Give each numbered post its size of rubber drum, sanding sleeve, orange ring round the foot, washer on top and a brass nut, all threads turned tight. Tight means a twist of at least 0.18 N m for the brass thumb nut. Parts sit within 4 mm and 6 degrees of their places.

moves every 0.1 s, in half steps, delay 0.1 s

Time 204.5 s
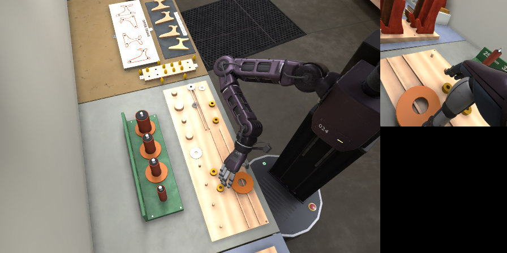C558 R555744339517596478430497429081t513483600i517592603m503596602r490596599l477594581e543697429

R518512497
R506504498500498500500
hold
hold
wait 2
R501502498
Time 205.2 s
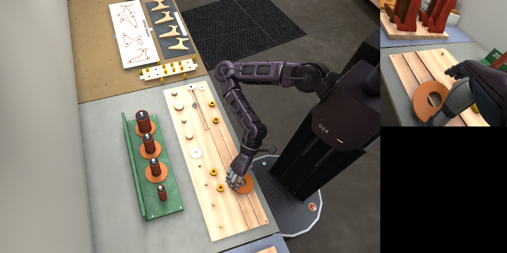C558 R558746338518596479432497427081t513483600i517592603m503596602r490596599l477594581e544698429

R499502498
hold
hold
hold
R502512499
R504524499
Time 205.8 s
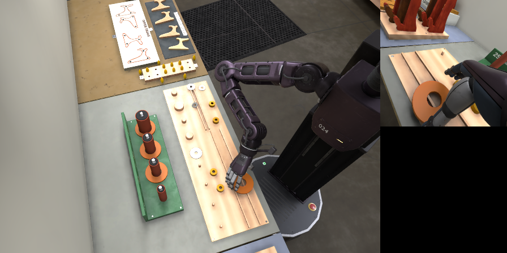C558 R558746338518596479432497427081t513483600i517592603m503596602r490596599l477594581e544699429

R504532499
R501532498
R501528498
R502522499
R502512499
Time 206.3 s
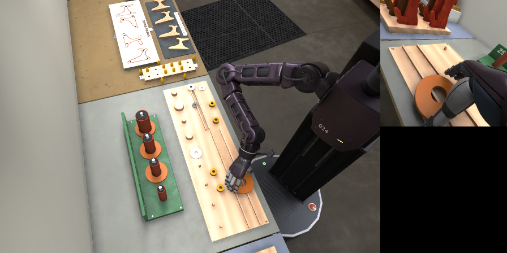C558 R558754338518596479432497427081t513483600i517592603m503596602r490596599l477594581e546702429

hold
hold
Rt500504502i500493502m500494503r500493503l500494505
Rt500512504m500487503r500487503l500490507
hold
Rt500501500i500501500m500502499r500495501l500495503
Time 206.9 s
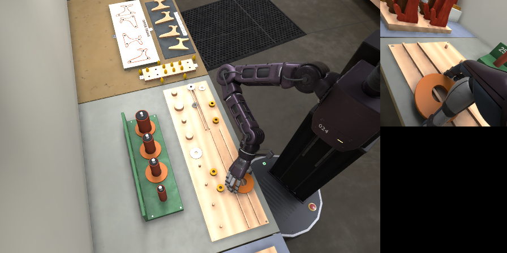C558 R558755338519596479432497427081t513487602i517585605m503588604r490587602l476587586e546702429

Rt500504501i500497501m500505499
Rt500505501
hold
Ri500496501r500499500
Ri500494502m500499501
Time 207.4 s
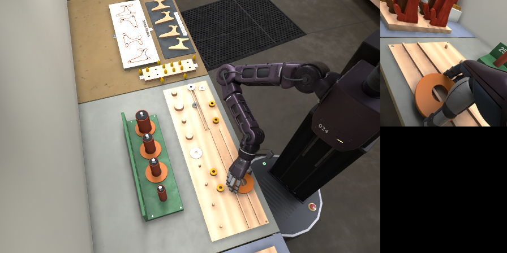C558 R558755338518596479432497427081t513489602i517587605m503591604r490585602l476584588e546702429

hold
Rt500502501
hold
R499490498500502500500
R493474496502504499500t501506502r500499500e487484498
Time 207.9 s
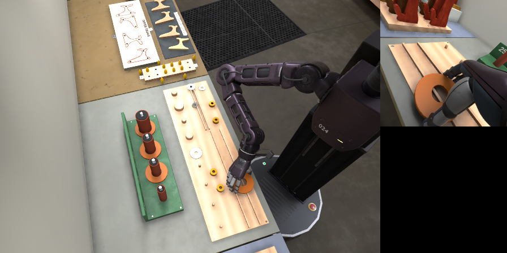C558 R558754338518596479431497427081t513487602i518585605m503590605r490584602l476584588e546702429

R471458492502512501500
R442450488501524502500t501508503i499493501m500495501r500497500l500497501
R418446482500534500500t500510503i499491501r500496500l500496502
R409446481500538500500
R406446479500538500500
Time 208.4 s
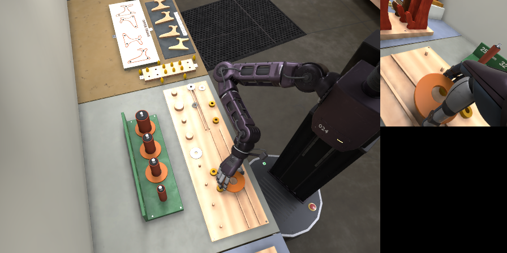C558 R542742335514596476417498444081t513488603i517585605m503586605r490581602l476581589e541697425

R406448479501540502500
R406448479501540502500
R406448479501540502500e476478459
R406448479501538502500e469458457
R406448479501538502500e468448453
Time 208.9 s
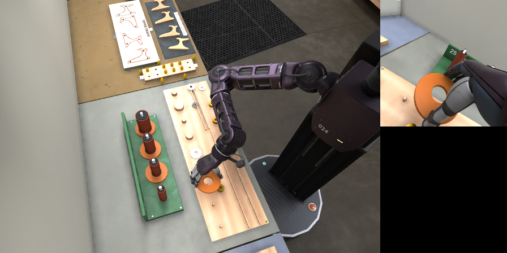C558 R517729330504596474403498476081t513488603i517585605m503586605r490581602l476580590e535692416

R406450479499540502500e470442455
R406452479499540502500e473438450
R405456480501540502500e477442444
R404462478501538502500e484454438
R413484480501534502500e491468440
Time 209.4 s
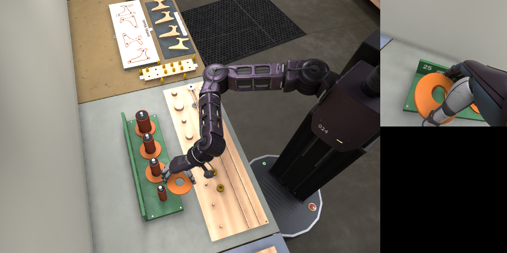C558 R491718325494596474401497511081t513488603i517585605m503586605r490581602l476580590e529678402

R433514484501524502500e495476454
R460534491499514502500e497488468
R482536497e499500484
R498528499e501502496
R504514501500500500500e499502498
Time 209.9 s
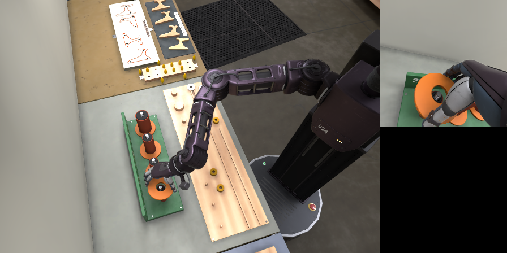C558 R481724323491596474403497523081t513488603i517585605m503586605r490581602l476580590e528675394

Re500504500
hold
hold
R502498499502500499500
R499500498509500495500e499490482
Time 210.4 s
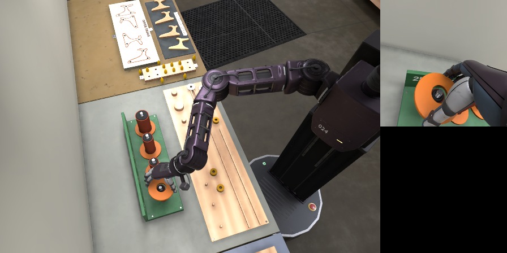C558 R481725323491596475403497523081t513488603i517585605m503586605r490581602l476580590e528675394

R497502497514500492500e498476473
R499504498513500494500
R500506500
R502510501e500498494
R502512501e501496496
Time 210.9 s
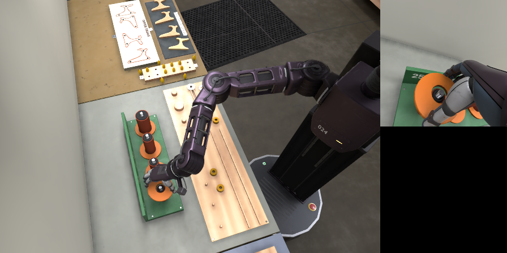C558 R480727323495598482403499523081t513488603i517585605m503586605r490581602l476580590e528672389

R504510499e501494496
R504506499
hold
hold
hold
hold
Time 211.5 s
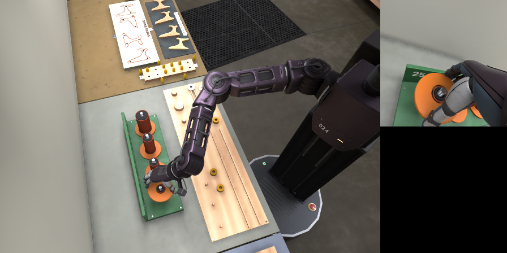C558 R480728323495598482403499523081t513488603i517585605m503586605r490581602l476580590e528671389

R504496501
hold
R504496501
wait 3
R502506501490500503500t499509502i500492501m501499500
R503512503480500504500
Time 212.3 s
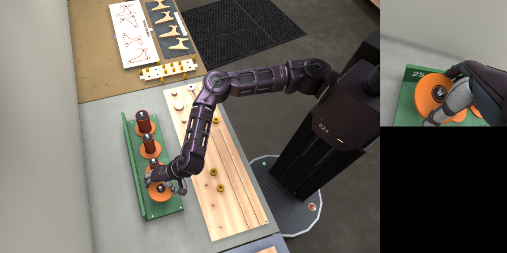C558 R480728323495598482403499523081t513488603i517585605m503586605r490581602l476580590e528672390

R504516505474500505500
R504518505474500505500
R503516503476500505500
R502514501481500506500
R502508501492500502500
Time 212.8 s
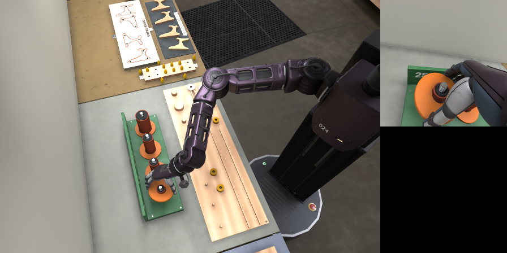C558 R480732323491592462403500523081t512487602i517584605m504586605r490581602l476580590e528676398

R504502499504500499500t501510503m499499500r500498500
hold
hold
hold
hold
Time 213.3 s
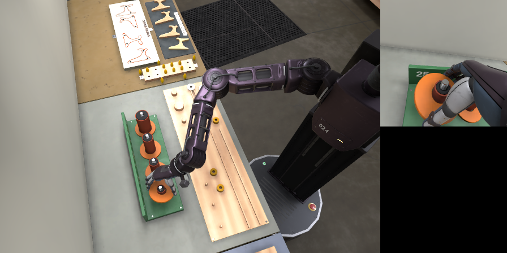C558 R480733323491592462403500523081t513487602i517584605m503586605r490580602l476580590e528676397

hold
hold
R500498500
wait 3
R502520501
R502544499501500498500
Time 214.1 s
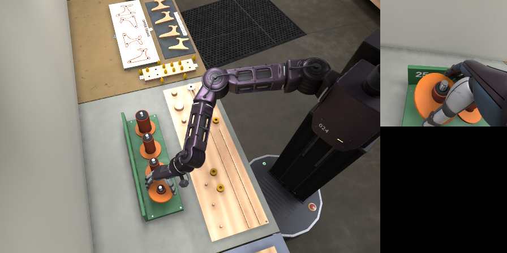C558 R480734323491592462403500523081t513487602i517584605m503586605r490580602l476580590e529677397

R502564499
R500570500499500498500e505528482
R502560499
R502540499
R502520501
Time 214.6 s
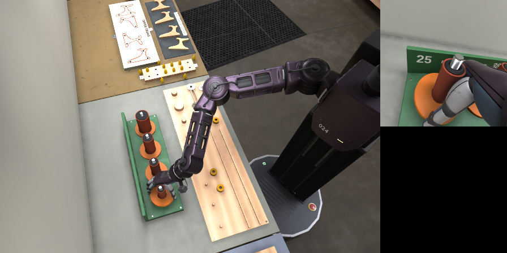C558 R480749323492592462403501523081t513487602i517584605m503586605r490580602l476580590e530684393

hold
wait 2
Rt500509503
Rt500504501i500497500r500499500
Rt500500499i500501500m500501500r500501500
Rt500498499i500503500m500503500r500503500l500502499
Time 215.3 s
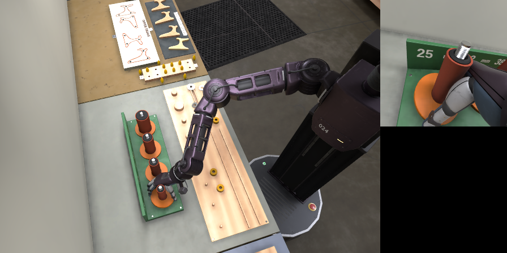C558 R480751324492592462403501523081t513487602i517584604m503586605r490580602l476580590e530684393

Rt500496497m500505499r500505500l500504498
Rt500494497i500509497m500507498r500511498l500510494
Rt500499499i500507497r500512498
Rt500502501
hold
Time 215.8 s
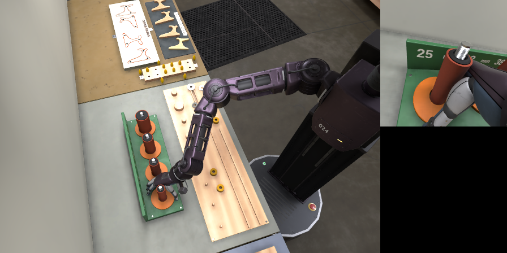C558 R480751324492592462403501523081t513482600i517593602m503593604r489593600l477587586e530684393

Rl500503498
hold
hold
R504476499
R504452499
R502420499
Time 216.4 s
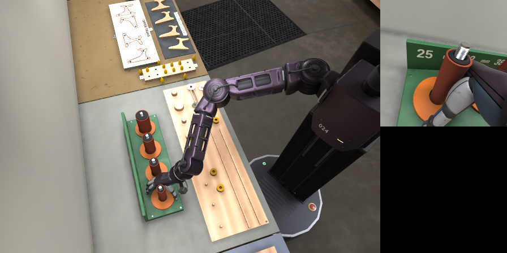C558 R480748323492592462403501523081t513485601i517594602m503594603r489595600l477589585e529682394

R502400499
R502396499l499502498e493448519
R504406499e494452514
R502428499
R502454499l500502499
